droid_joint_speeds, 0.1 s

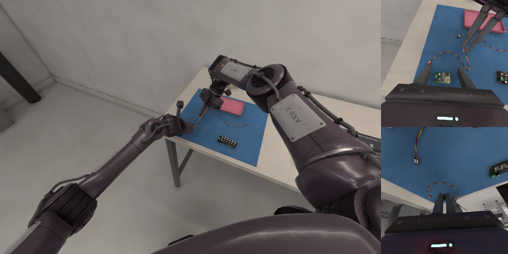R joints 87 20 -134 28 -55 68 10, 632 -266 63, -11 50 -86, -97 -24 -1, 7. L joints 49 0 -64 62 -28 -39 -122, 617 -181 41, 53 -46 -72, -65 -76 0, 66. Torso joints 776. Camera 132 -28 631, 60 -22 -77, -34 -94 0

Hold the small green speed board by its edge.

[-0.24, -0.11, -0.31, -0.42, 0.89, 0.69, 0.71, 1.00, 0.00, 0.00, 0.00, -0.01, 0.00, 0.01, 0.00, 0.40, 0.001]
